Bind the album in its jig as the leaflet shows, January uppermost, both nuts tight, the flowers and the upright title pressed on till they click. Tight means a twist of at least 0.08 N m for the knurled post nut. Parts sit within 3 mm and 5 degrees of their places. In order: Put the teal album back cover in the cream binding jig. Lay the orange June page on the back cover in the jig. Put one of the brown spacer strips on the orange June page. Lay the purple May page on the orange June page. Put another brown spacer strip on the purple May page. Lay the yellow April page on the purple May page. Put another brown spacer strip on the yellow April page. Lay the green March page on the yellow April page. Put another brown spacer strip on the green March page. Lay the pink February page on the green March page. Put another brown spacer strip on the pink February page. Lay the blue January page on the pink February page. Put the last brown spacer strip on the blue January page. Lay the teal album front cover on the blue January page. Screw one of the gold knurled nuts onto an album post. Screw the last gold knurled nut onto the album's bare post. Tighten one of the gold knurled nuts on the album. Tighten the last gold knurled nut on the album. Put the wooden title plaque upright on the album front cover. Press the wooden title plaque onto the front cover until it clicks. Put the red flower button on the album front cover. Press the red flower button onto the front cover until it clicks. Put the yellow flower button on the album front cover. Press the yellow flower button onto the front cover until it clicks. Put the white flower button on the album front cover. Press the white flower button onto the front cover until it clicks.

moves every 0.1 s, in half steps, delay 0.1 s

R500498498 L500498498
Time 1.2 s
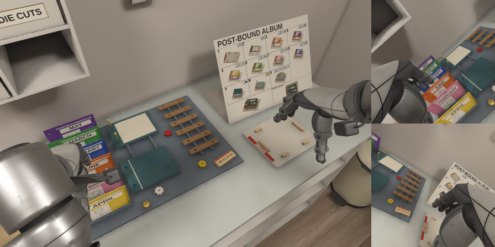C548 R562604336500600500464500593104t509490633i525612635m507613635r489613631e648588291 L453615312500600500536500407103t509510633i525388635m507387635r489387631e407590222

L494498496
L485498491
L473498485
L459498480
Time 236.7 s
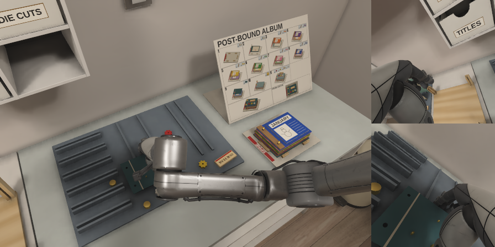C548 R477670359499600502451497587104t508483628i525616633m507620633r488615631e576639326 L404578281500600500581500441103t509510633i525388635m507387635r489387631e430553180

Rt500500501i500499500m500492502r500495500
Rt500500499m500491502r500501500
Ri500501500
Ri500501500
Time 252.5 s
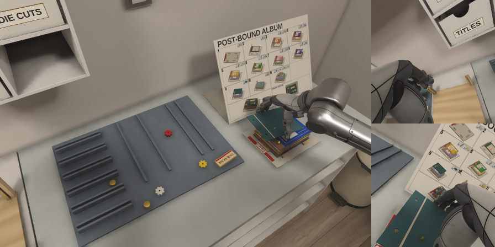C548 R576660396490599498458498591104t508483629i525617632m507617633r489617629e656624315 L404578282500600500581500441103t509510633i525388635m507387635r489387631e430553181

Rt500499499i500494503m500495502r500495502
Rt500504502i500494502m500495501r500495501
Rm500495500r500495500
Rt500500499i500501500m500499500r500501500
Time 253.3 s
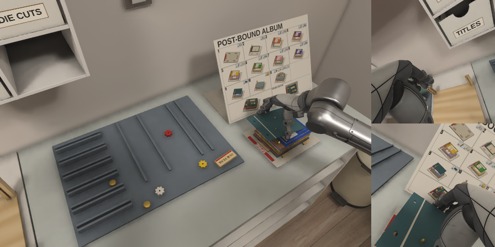C548 R576659396490599498458498591104t508483629i525612635m507612635r489612631e656624315 L404578282500600500581500441103t509510633i525388635m507387635r489387631e430553181

R502498498t500509502
R500494500t499508501m500495500
R500486500t499508501i500493502m500494500
R500478500t499507501
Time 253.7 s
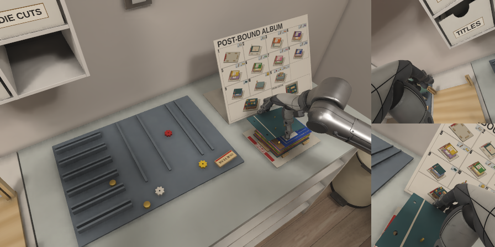C548 R576659396490599498458498591104t508485630i525612635m507612635r489613631e657624315 L404578282500600500581500441103t509510633i525388635m507387635r489387631e430553181

R502470498t499507501i500493502
R502470498t499507501
R502474498t499507502
R502484498t499507502
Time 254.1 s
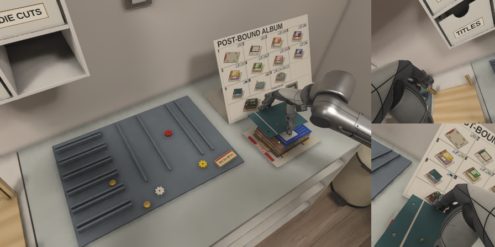C548 R576653396490599498458498591104t508485630i525611635m507612635r489613631e658622317 L404578282500600500581500441103t509510633i525388635m507387635r489387631e430553181

R500492498t499508502
Rt499509502i500495502m500496501
Rt499508502
Rt498508501
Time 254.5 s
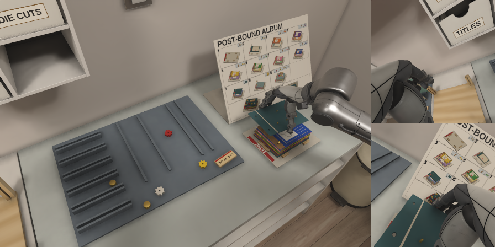C548 R576652396490599498458498591104t508485630i525612635m507612636r489613631e658622318 L404578282500600500581500441103t509510633i525388635m507387635r489387631e430553181

R510498497502498500500t498507501i499492502m500494500
R522496495504496502500t498506501
R534494492504492504500t498506501
R544494492506490504500t498506501
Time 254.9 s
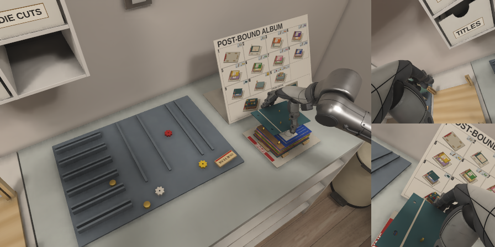C548 R579651395489599499456496590104t508485630i525612635m507612635r489613631e660621316 L404578282500600500581500441103t509510633i525388635m507387635r489387631e430553181

R546494495506490504500t498506501
R540496498504490504500t498506501
R528498498502492502500t498506501
R514498499t498506501
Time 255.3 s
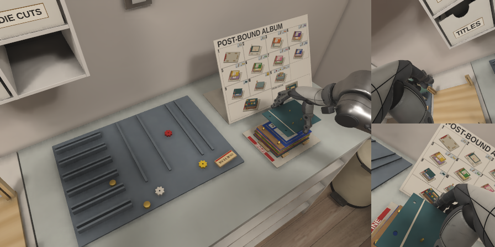C548 R588651394487599502449491586104t508484630i525612635m507612635r489613631e669614310 L404578282500600500581500441103t509510633i525388635m507387635r489387631e430553181

R504500500t498506501
Rt498506501i500493502
Rt497506501
Rt497506501
Rt497506501i500492502
R500498496502500500500t497506501
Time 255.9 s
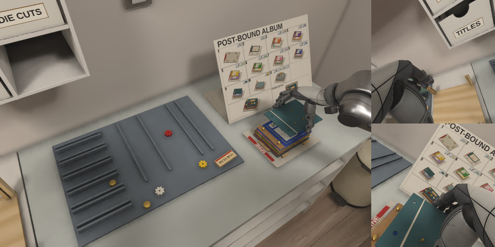C548 R588651395486599502448491585104t508484630i525612635m507612635r489613631e670613310 L404578282500600500581500441103t509510633i525388635m507387635r489387631e430553181

R494500492502500498500t497506501
R487504489502500496500t497506501
R479510485504502494500t497506501
R479512483504502494500t498506501
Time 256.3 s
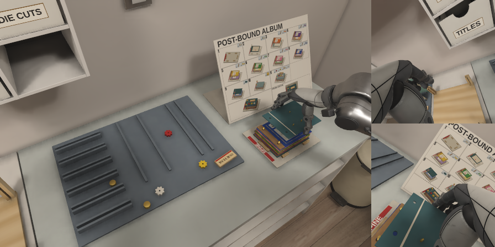C548 R586652393489599503448491585104t508484630i525612635m507612635r489613631e669614309 L404578282500600500581500441103t509510633i525388635m507387635r489387631e430553181

R483514485504500496500t498506501
R491516490t498507501
R498516496t498507501
R502516498t498506501
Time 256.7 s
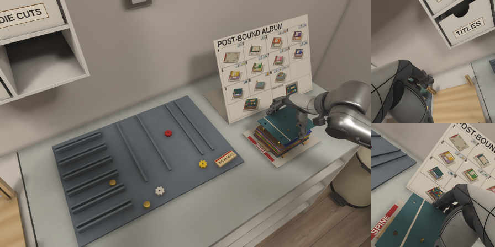C548 R583655391491599506449491585104t508485630i525612635m507612635r489613631e665619307 L404578282500600500581500441103t509510633i525388635m507387635r489387631e430553181

R502514498t498506501
R502512498t498506501
R500510498t498506501
R502506498t498506501
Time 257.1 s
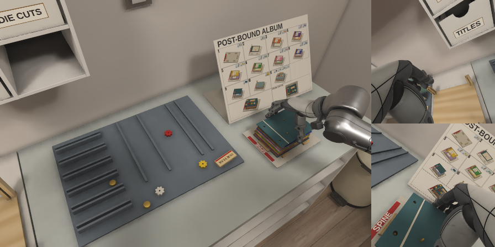C548 R583659391491599505449491585104t508484630i525612635m507612635r489613631e664620306 L404578282500600500581500441103t509510633i525388635m507387635r489387631e430553181

R502504500t498506501
Rt498506501
Rt498506501
Rt498506501
Rt498506501
Rt498506501
Rt498506501
R502500498t498506501
R502502498502500498500t498506501
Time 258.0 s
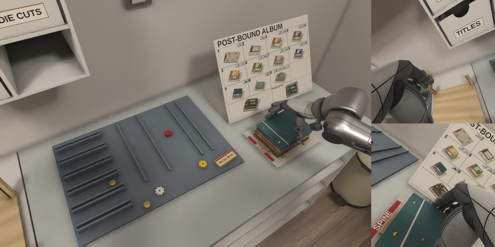C548 R583660391491599506449491585104t508484630i525612635m507612635r489613631e664620306 L404578282500600500581500441103t509510633i525388635m507387635r489387631e430553181

R500504498t498506501
R500502498t498506501
R502500498t498507501
R502500498t499503501i500496502m500497501r500499500
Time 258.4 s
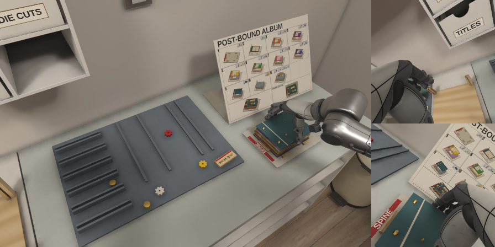C548 R583661391492600506449491585104t508484630i525612635m507612635r489613631e663621305 L404578282500600500581500441103t509510633i525388635m507387635r489387631e430553181

Rt500499500i500499500m500499500r500499500
R500500500i500501500m500501500r500501500
Rt500500499
Rt500500499i500501500m500501499r500502499
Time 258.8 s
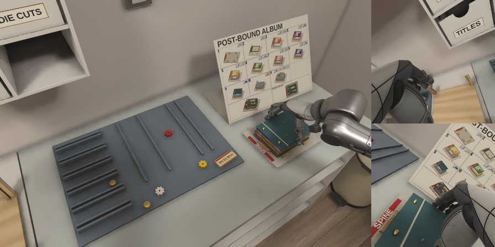C548 R583661391492600506449491585104t508482629i525613634m507613635r489613631e663621305 L404578282500600500581500441103t509510633i525388635m507387635r489387631e430553181

Rt500499499m500501499
Rt499495498i500504498m500505497r500505497
R502498498t499494498i500508495m500509495r500509495
Rt500496499i500510494
